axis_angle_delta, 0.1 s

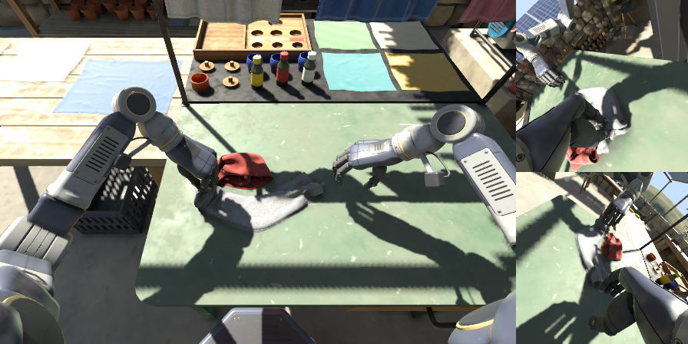R 446 -237 873, 0 0 -100, 26 97 0, 50, tips 15 14 125, 21 79 125, 4 79 125, -12 80 122, -28 82 109. L 435 137 868, 0 1 -100, 34 94 1, 0, tips 15 -40 125, 22 -54 127, 3 -49 125, -13 -47 122, -28 -49 109. Base. Head 0 55. Camera 106 0 1401, 57 0 -82, 0 -100 0

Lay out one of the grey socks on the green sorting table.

right position: 0.0 0.0 0.0; thumb: 0.0 -0.1 0.0; index: 0.0 -0.1 0.0; middle: 0.0 -0.1 0.0; ring: 0.0 0.0 0.0; little: 0.0 0.0 0.0
left position: -0.3 -0.8 0.2; rotation: 0.90 -0.36 0.24 2.5; thumb: 0.5 -3.9 -2.0; index: -0.4 2.4 -1.1; middle: 0.1 0.8 -0.4; ring: 0.0 0.0 0.0; little: 0.0 0.0 0.0
base: 0.0 0.0 0.0
